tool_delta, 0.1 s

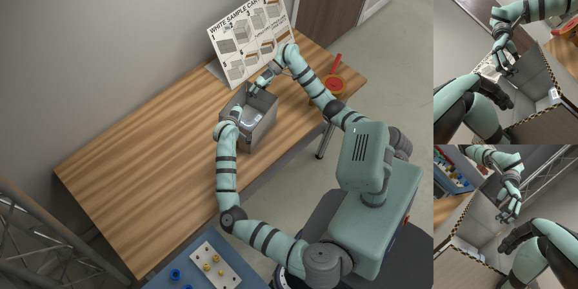R 111 1257 930, -32 92 -21, -74 -38 -55, 44, tips -4 -5 101, 17 47 101, 4 55 103. L 39 1257 831, 8 92 38, -23 38 -89, 41, tips -4 3 102, 17 -46 101, 3 -55 103. Base. Camera 1419, -3 87 49, 100 4 0

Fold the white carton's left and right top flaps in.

R497504505498500502492t515518503i500520504m500513502 L499494506502500498481t517459497i500500500m500501500 B501500500
